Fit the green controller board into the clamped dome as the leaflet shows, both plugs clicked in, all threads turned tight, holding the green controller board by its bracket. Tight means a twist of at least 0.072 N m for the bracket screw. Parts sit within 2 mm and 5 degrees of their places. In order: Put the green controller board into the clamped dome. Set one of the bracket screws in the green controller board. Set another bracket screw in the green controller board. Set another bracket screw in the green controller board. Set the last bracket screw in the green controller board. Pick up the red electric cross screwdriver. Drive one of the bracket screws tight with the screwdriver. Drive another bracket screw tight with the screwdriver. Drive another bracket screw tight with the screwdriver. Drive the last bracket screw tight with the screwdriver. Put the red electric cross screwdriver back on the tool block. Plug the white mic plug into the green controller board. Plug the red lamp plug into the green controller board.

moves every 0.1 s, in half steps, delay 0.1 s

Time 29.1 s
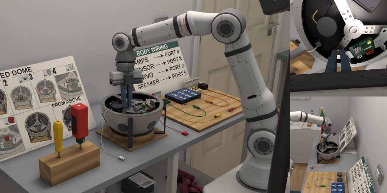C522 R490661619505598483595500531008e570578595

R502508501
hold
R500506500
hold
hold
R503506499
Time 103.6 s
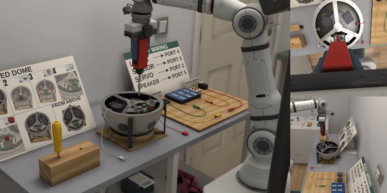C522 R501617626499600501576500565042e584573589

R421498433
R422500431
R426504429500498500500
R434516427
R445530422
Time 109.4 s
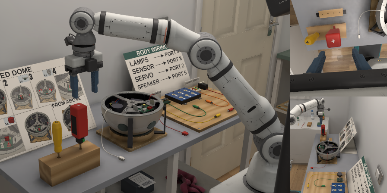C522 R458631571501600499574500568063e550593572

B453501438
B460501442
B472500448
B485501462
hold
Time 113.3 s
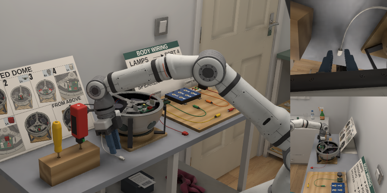C522 R482690587525596489541500591027e554607573

R502512501
R503510499
R503510499
R503508499
R504506498
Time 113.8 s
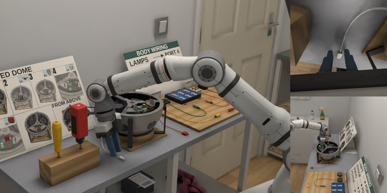C522 R482693587525596488541500591025e554607574

R507506497
R507506497
R507506497
R507506497
R507506497
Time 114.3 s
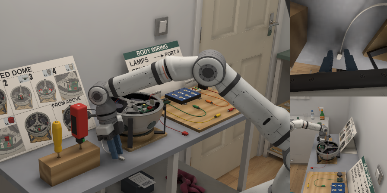C522 R484695587525596488541500591025e554607574

R507506497
R507506497
R507506497
R507506497
R500500500
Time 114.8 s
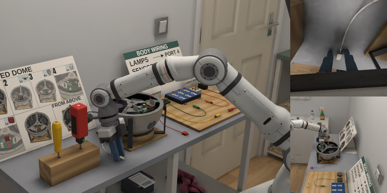C522 R486697586525596488541500591025e555606573

hold
hold
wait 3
R500500500500500500474
hold
hold
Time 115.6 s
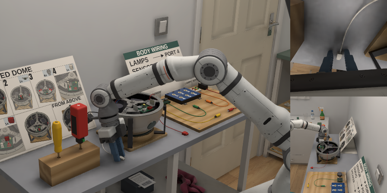C522 R486697586525596488541500591025e555606573

hold
hold
hold
hold
hold
R503468499
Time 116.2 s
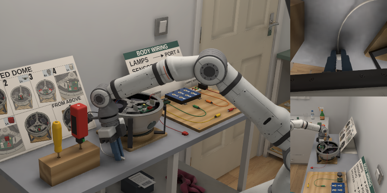C522 R485697586525596488541500591011e555606573

R504436498502500501500
R510422499506502506500
R513430501509504512500
R515442507516506524500
R514452508524508533500
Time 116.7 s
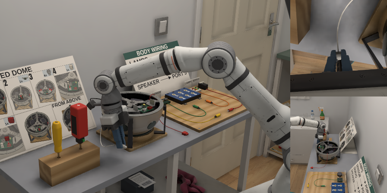C522 R487683586520598491543499590011e562598571

R514456511528508538500
R516456512528508538500
R517456515528508538500
R517456515528510538500
R516456519528510538500
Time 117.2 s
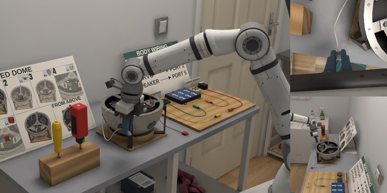C522 R491671589487598515551494586011e585581564

R519458523528510538500
R518462528528510538500
R518464532528510538500
R519466538528508538500
R520466540528508538500
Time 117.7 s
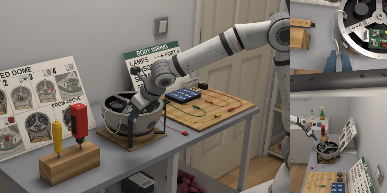C522 R496660596458581540561493579011e604573560

R519470542528510538500
R519472542527510536500
R519472545527510536500
R519470545528508538500
R519478542525506536500
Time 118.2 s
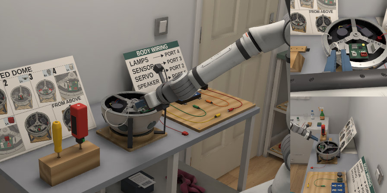C522 R501653607440551561569495572011e614571559

R515488540521506531500
R510504534514504520500
R505520526506502509500
R502520515
R500512507
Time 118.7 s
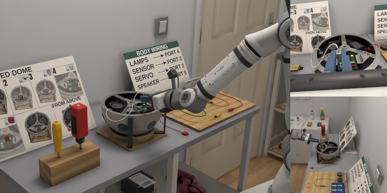C522 R505652616434527570573500569011e610572561

R501504503
hold
hold
hold
R501506498
R501512498
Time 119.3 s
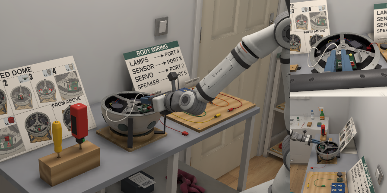C522 R505654618434527570573500568011e608572561

R502516497498500499500
R504516498
R503514499
R500514500
R500512500
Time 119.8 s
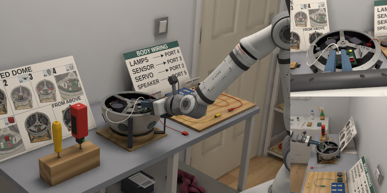C522 R506657617434528570573500568011e606573562

R500510500
hold
hold
R500508500
R500516500
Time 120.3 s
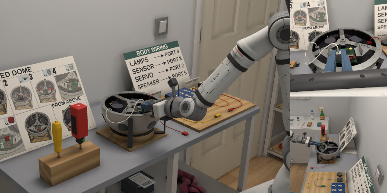C522 R506660617434528570573500568011e605573562

R500522500
R500526500
R498526499
hold
R498520499
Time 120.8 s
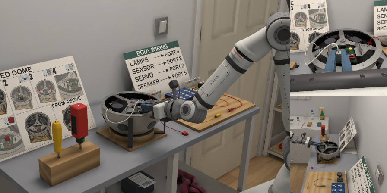C522 R506660617434525571573501568011e602574562

R498512499
R498504499
R499498497
R501496498
hold
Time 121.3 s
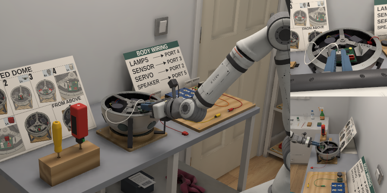C522 R506660617434527570573500568011e604573562

hold
R499498497
R498498499500500500510
R500500500500500500506
hold
hold
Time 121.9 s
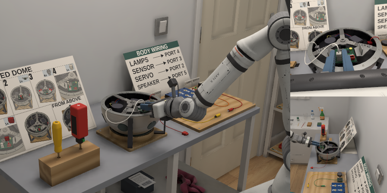C522 R506660617434528570573500568015e604573562

R500500500
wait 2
R503482495
R510464492501500498500
R523456497504508493500
R533462508507518488500
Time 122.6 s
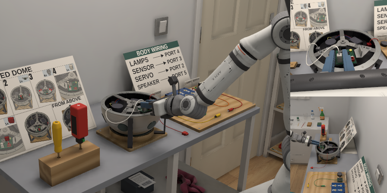C522 R507656616434528570573500568017e608572561

R543472522511528478500
R556478532510538469500
R561484535502544462500
R562490533494546456500
R562500533482544454500
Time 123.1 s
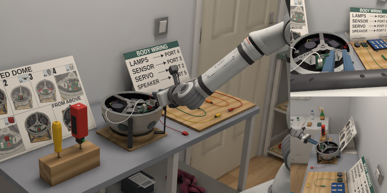C522 R519649622462534586586478546017e613571559

R559510534470544453505
R553518532457540455500
R548526529446536458509
R544532527436532463500
R541538525426528468504
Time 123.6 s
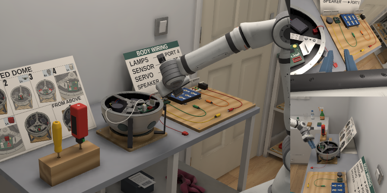C522 R533651630513565575584452526026e606573563

R535540524416520479500
R530538521413512493504
R524534515411504507500
R518536509412500517500
R514544511428500522500
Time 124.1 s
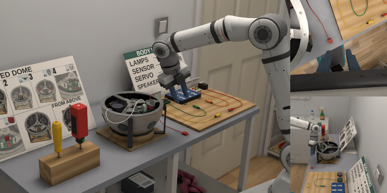C522 R542661636532594509582468547034e596578580

R512556512449500522500
R509572508473500514500
R506584506491500506503
R501586503
R500576500
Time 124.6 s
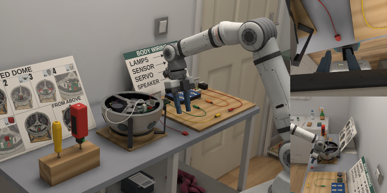C522 R545678639518594471584500554034e593585594

R500550500
R500524500
hold
R500502500
hold
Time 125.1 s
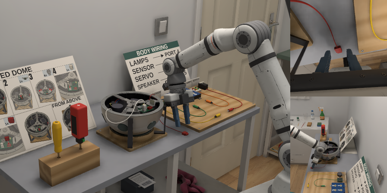C522 R545689639518594471584500554037e590588597

hold
R501500498500500500497
R501502498
R502506497500502500500
R502510497
R502510497
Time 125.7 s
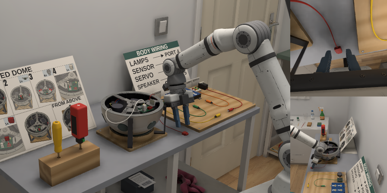C522 R545690639518594471585500553034e590588597

R502508497
R502508497500500500497
R502510497
R502510497500502500500
R502510497
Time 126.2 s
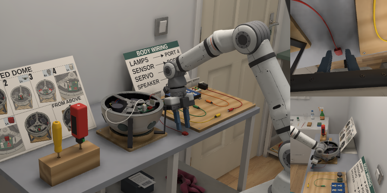C522 R545693638518594471585500553031e590588598

R502508497
R501508498
R501508498
R501508498
R502508497
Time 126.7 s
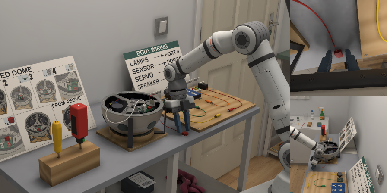C522 R546695637518594471585500552031e590588598

R502508497
R501510498
R501510498
R500500500
hold
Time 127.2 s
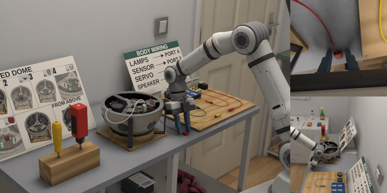C522 R546697637517594471585500552031e589589598

hold
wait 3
R500500500500500500469
hold
hold
hold
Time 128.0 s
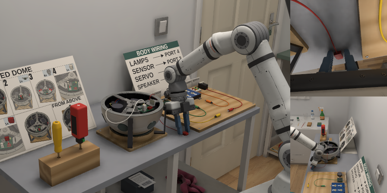C522 R546697637517594471585500552021e589589598

hold
hold
hold
hold
R501466498
R503432495
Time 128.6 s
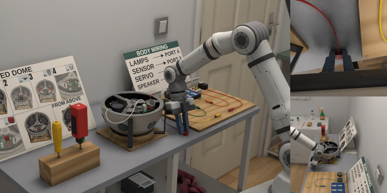C522 R546697637517594471585500552017e589589598

R501418491509498505500
R494428491518498513500
R487442490527496521500
R484450488535496526500
R481452486539494531500
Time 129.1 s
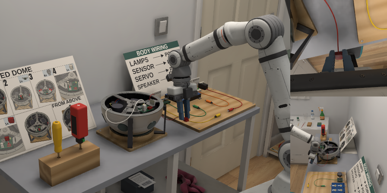C522 R545679635509598482584502554017e599580587

R478452486541494532500
R477452488541494532500
R473454486541496532500
R469456486541496530500
R466460486541494530500
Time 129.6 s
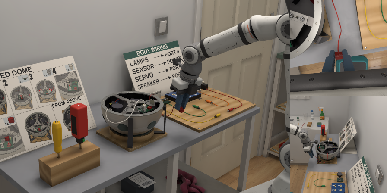C522 R539668632484597516581504559017e616571567

R461464488541494532500
R459464487539496531500
R462470486534496525500
R467480489527496521500
R472484492523496519500
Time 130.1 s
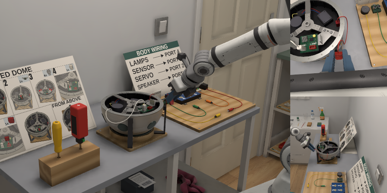C522 R529657628457576549577503564017e627570558

R472482492522498518500
R471480489522498518500
R471480489523498519500
R471480489523496519500
R464482490525496520500
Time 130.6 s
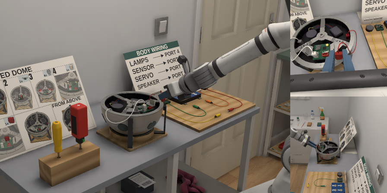C522 R522653625444556561575502566017e627570558

R457486486529496522500
R457498486522496518500
R466516491511496509500
R479520499
R490514501
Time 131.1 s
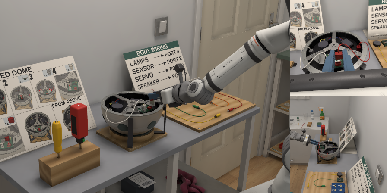C522 R512652622436535568573500569017e617571560

hold
hold
hold
R500506500
R500512500
R500516500
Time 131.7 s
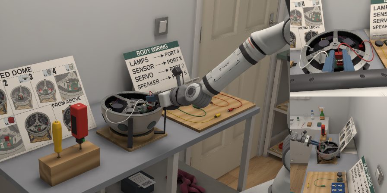C522 R511654622435535568572500569017e615571561

R500514500
R500512500
R500510500
R501510498
R501510498
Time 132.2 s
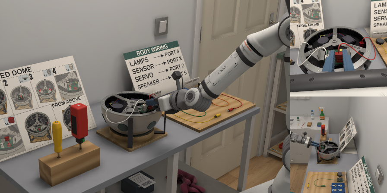C522 R511658622436535568573500569017e612572562

R500508500
hold
R500504500498500499500
hold
hold
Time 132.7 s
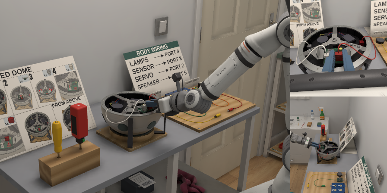C522 R511659622436535568573500569017e611572562

R501508498
R501516498
R501522498
R500526500
R498526499
hold
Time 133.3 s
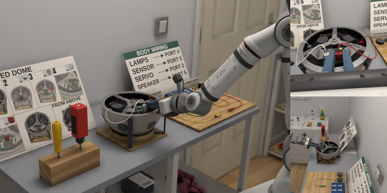C522 R511660622435532569573501569017e609572563

R498520499
R498512499
R499504497
R501496498
hold
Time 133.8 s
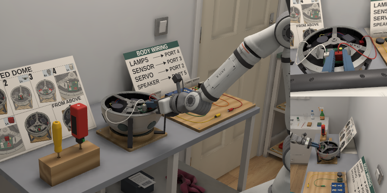C522 R511660622435533569573500568017e610572563

R501494498
hold
hold
R501496498
R501498498500500500510
R501500498500500500506
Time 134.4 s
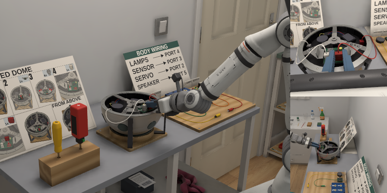C522 R511660622436535568573500569017e611572562

R501500498
hold
hold
hold
hold
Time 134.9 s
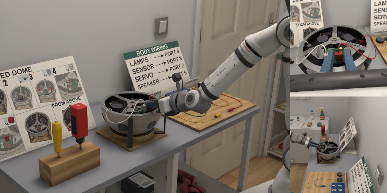C522 R511659622436535568573500569023e611572562

hold
R501486498
R504472498500500500503
R507460493499498502500
R508454491495496504523
R510446483489492507500
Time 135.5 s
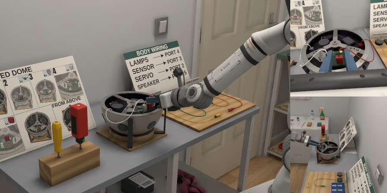C522 R512655621435535568572501569026e615571561

R516440477484488511531
R518438474483486513500
R516444477482486510500
R509462485490490505500
R504480493496494502500
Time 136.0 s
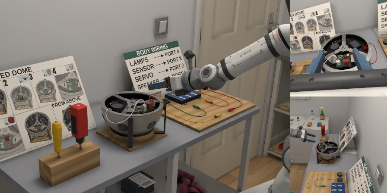C522 R515640615426538555564516575065e634570555

R499496497497498501500
R500498500
hold
hold
hold
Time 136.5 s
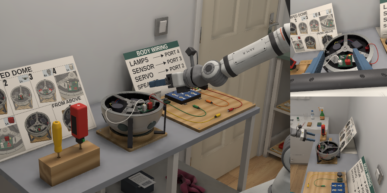C522 R516637614424538553562519576065e637570554

hold
hold
hold
hold
hold
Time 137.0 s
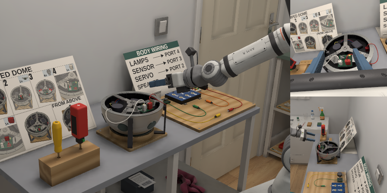C522 R516637614424538553562519576065e637570554

done
